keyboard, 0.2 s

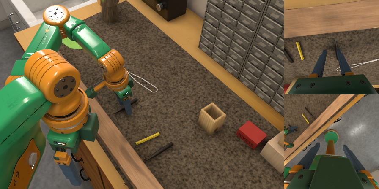R -115 491 240, 0 100 0, -17 0 -99, 80. L -60 748 544, 10 99 10, -57 -2 82, 34. Camera 790, -1 78 62, 100 1 0

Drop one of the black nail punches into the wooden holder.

L> a3 r2 w10 q2
